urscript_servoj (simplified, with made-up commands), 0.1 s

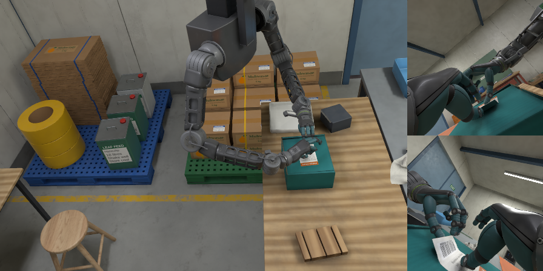R joints 0 33 -22 92 -52 41 81, 490 -116 1008, 35 69 -64, 35 53 77, 72, tips 18 5 125, 24 92 125, 6 92 125, -10 41 67. L joints 4 22 -47 97 -46 8 63, 445 -80 993, 45 -62 -64, -38 52 -77, 17, tips 15 -30 125, 24 -61 125, 6 -62 125, -10 -40 66. Torso joints 541. Base. Camera 903 -1165 2227, -51 50 -69, 79 60 -15
right: servoj([0.0086, 0.5741, -0.3899, 1.6052, -0.9033, 0.7114, 1.4174])
right: rq_move(63)
right: set_thumb([0.018, 0.005, 0.125])
right: set_index([0.024, 0.092, 0.125])
right: set_middle([0.006, 0.092, 0.125])
right: set_ring([-0.010, 0.041, 0.067])
left: servoj([0.0734, 0.3799, -0.8235, 1.6849, -0.8050, 0.1447, 1.1081])
left: rq_move(210)
left: set_thumb([0.015, -0.030, 0.125])
left: set_index([0.024, -0.061, 0.125])
left: set_middle([0.006, -0.062, 0.125])
left: set_ring([-0.010, -0.040, 0.066])
set_torso([0.541])
set_base([0.000, 0.000, 0.0000])

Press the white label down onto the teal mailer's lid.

right: servoj([0.0065, 0.5705, -0.3875, 1.5968, -0.9039, 0.7170, 1.4050])
right: rq_move(24)
right: set_thumb([0.012, -0.010, 0.122])
right: set_ring([-0.010, 0.041, 0.066])
left: servoj([0.0425, 0.4346, -0.8182, 1.7558, -0.7966, 0.1256, 1.1153])
left: rq_move(211)
left: set_index([0.023, -0.061, 0.125])
